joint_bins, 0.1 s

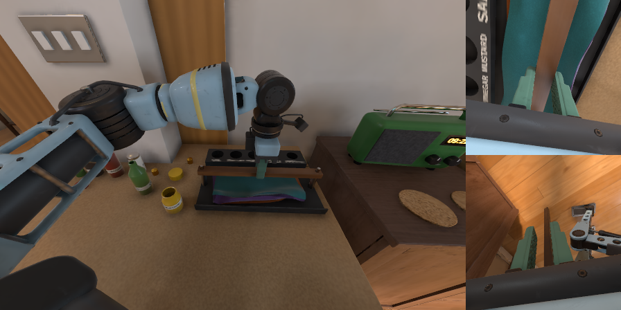R joints 141 111 -82 144 -76 105 -56, 268 -429 62, 1 0 -100, -100 -1 -1, 20. L joints 137 21 -89 86 98 -95 -5, 568 80 74, 0 0 -100, -94 -33 -1, 23. Torso joints 221. Base. Head 22 38. Camera 250 32 372, 73 29 -62, 37 -93 0

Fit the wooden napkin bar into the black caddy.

128 128 128 128 128 128 128 46 128 128 128 128 128 128 128 144 128 128 128 128 128 128
